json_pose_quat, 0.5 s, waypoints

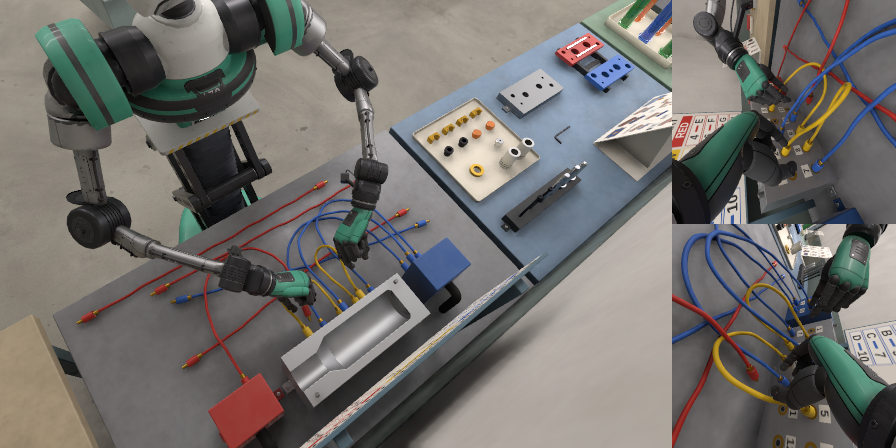R 538 -51 87, 47 2 -88, 14 99 9, 15, tips 15 26 125, 15 67 126, 7 43 74, -10 41 65, -22 39 59. L 539 114 140, 67 0 -75, -1 100 0, 15, tips 15 -26 124, 15 -68 126, 7 -44 74, -10 -40 66, -22 -39 59. Base. Camera 752 -238 1068, -31 35 -89, 60 79 10
{"right": {"position": [0.538, -0.051, 0.087], "rotation": [0.243, 0.078, 0.966, 0.028], "gripper": 0.015, "thumb": [0.015, 0.026, 0.125], "index": [0.015, 0.067, 0.126], "middle": [0.007, 0.043, 0.074], "ring": [-0.010, 0.041, 0.065], "little": [-0.022, 0.039, 0.059]}, "left": {"position": [0.539, 0.114, 0.140], "rotation": [0.356, -0.004, 0.934, -0.001], "gripper": 0.015, "thumb": [0.015, -0.026, 0.124], "index": [0.015, -0.068, 0.126], "middle": [0.007, -0.044, 0.074], "ring": [-0.010, -0.040, 0.066], "little": [-0.022, -0.039, 0.059]}, "base": [0.000, 0.000, 0.000]}

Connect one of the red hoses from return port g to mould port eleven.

{"right": {"position": [0.537, -0.052, 0.079], "rotation": [0.242, 0.079, 0.967, 0.027], "gripper": 0.014, "middle": [0.007, 0.044, 0.074], "ring": [-0.010, 0.041, 0.066], "little": [-0.022, 0.039, 0.060]}, "left": {"position": [0.540, 0.114, 0.140], "rotation": [0.356, 0.000, 0.935, -0.002], "thumb": [0.015, -0.025, 0.124], "index": [0.015, -0.067, 0.126], "middle": [0.006, -0.044, 0.074], "little": [-0.021, -0.039, 0.058]}}
